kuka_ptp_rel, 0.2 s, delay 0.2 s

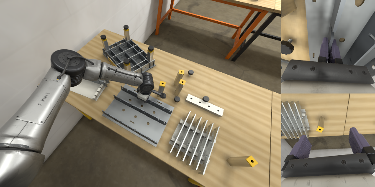R joints -32 127 15 101 119 -64 20, 480 -450 310, 0 0 -100, 0 -100 0, 94. L joints 84 25 -116 85 86 -61 -35, 547 135 43, 0 0 -100, -99 11 0, 5. Torso joints 372. Base. Head 23 60. Camera 221 26 704, 46 19 -87, 39 -92 0

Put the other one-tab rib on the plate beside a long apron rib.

L: GRIP(17.9)
